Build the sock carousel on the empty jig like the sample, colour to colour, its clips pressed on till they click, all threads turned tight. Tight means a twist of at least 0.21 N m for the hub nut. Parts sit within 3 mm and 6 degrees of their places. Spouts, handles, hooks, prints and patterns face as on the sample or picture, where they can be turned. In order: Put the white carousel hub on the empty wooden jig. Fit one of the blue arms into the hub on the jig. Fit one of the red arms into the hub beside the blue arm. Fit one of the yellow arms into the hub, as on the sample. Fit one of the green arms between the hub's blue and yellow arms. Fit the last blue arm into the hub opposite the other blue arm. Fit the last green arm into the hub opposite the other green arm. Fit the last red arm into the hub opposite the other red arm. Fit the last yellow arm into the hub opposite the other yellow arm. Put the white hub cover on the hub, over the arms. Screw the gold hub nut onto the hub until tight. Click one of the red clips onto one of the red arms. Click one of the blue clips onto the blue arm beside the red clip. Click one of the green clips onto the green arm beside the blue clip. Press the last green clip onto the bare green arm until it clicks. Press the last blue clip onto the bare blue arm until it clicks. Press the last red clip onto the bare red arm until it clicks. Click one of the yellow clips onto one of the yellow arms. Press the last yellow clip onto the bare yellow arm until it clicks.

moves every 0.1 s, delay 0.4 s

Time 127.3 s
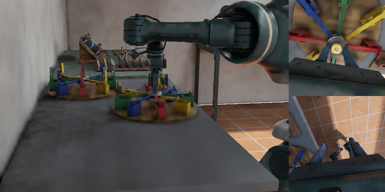C514 R590567679500600500599500515069e664515664 L508586615501600499473501596039e490522543

Re499500500 L500500500500444500500e500497500
L500500500500444500500
L500500500500444500500
L500499500500444500500
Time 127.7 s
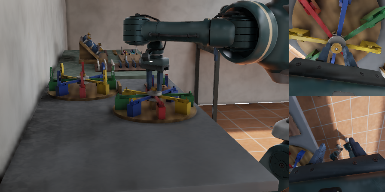C514 R590567679500600500599500515069e664515664 L508586615500600500412500547039e490522542

L500500500500444500500
L500500500500444500500
Re500501500 L500500500500444500500e500497501
L500500500500444500500
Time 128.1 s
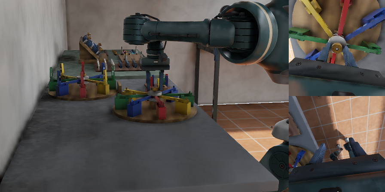C514 R590567679500600500599500515069e664515664 L508586615500600500405500469039e490521543

L500500500500444500500
L500500500500444500496
L500500500500444500500
L500500500500447500500e500498500
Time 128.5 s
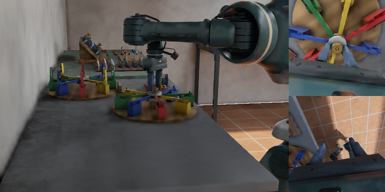C514 R590567679500600500599500515069e664515664 L508586615500600500456500410039e490521543

L500500500500466500500
hold
L500500500499498500500
L500500500500500500485
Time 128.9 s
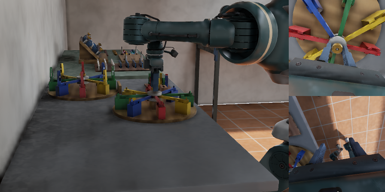C514 R590567679500600500599500515069e664515664 L508586615500600500534500406035e490521543

L500500500500500500500
hold
hold
hold
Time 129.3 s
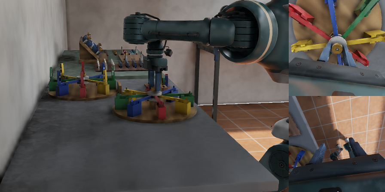C514 R590568679500600500599500515069e664515664 L508586615500600499553499415035e490521543

hold
L500500500500523500500
L500500500500545500500
L500500500500555500500
L500500500500556500500
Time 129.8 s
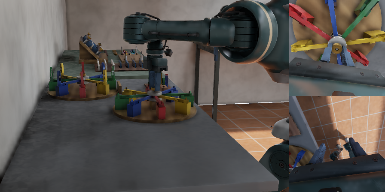C514 R590567679500600500599500515069e664515664 L508586615500600499553499415029e490521543

L500500500500556500500
L500500500500556500500
L500500500500556500500
Re499500500 L500500500500556500500e500497500
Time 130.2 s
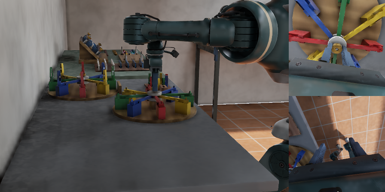C514 R590567679500600500599500515069e664515664 L508586615500600500485500401029e490521543

L500500500500556500500
L500500500499556500500
L500500500500557500500
L500500500500556500500
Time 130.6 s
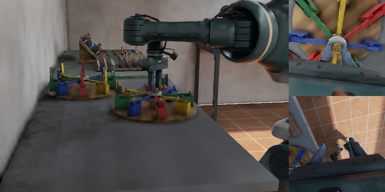C514 R590567679500600500599500515069e664515664 L508586615500600500425500434029e490522543

L500500500500556500500
L500500500500556500500
L500500500500557500500
L500500500500556500500e500498501
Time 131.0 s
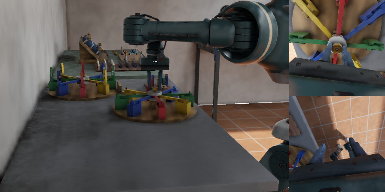C514 R590567679500600500599500515069e664515664 L508586615500600500402500519029e490522543

Re501503500 L500500500500556500500
L500500500500556500500
L500500500500556500500
L500500500500557500500
